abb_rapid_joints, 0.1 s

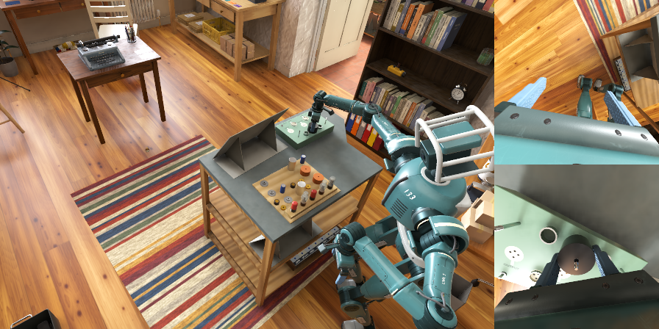R joints 75 79 -84 47 -86 82 -24, 364 -708 85, 0 0 -100, 15 99 0, 59. L joints 113 67 -103 123 -78 93 -124, 367 270 208, 0 1 -100, 0 -100 -1, 110. Torso joints 354. Base. Camera 706 876 1282, 2 -71 -70, -100 -8 5
T_ROB_R: MoveAbsJ [75.4,79.5,-83.6,47.1,-86.5,82.4,-24.2], vmax, fine, tool0;
T_ROB_R: g_MoveTo 59.2;
T_ROB_L: MoveAbsJ [112.8,66.6,-102.5,122.9,-77.9,92.6,-124.5], vmax, fine, tool0;
T_ROB_L: g_MoveTo 110.0;
Set_torso [353.9];
Set_base [0.0,0.0,0.0];

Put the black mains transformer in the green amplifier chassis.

T_ROB_R: MoveAbsJ [75.3,79.3,-83.6,46.8,-86.4,82.3,-24.3], vmax, fine, tool0;
T_ROB_R: g_MoveTo 74.2;
T_ROB_L: MoveAbsJ [112.8,66.5,-102.5,122.9,-77.9,92.6,-124.5], vmax, fine, tool0;
Set_base [-0.1,0.2,0.0];
